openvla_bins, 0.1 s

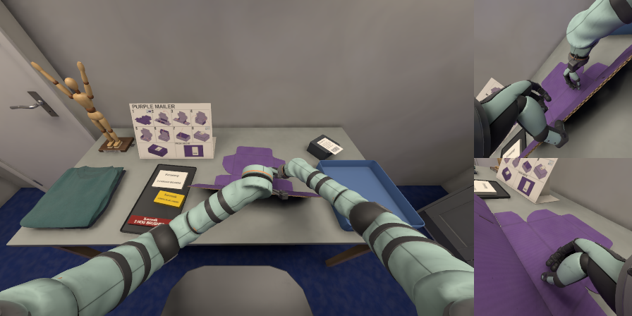R 133 119 793, -40 79 47, -35 -60 72, 12, tips 13 27 105, 18 52 105, 4 51 105. L 70 108 588, 0 68 74, -9 73 -67, 27, tips 13 -12 90, 13 -67 91, 5 -36 63. Base. Head 0 45. Camera 686, 0 -67 -74

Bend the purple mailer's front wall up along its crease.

128 128 128 128 128 128 58 128 128 128 128 128 128 128 128 128 128 127 125 129 128 128 80 128 128 128 128 128 128 128 128 128 128 128 128 128 128
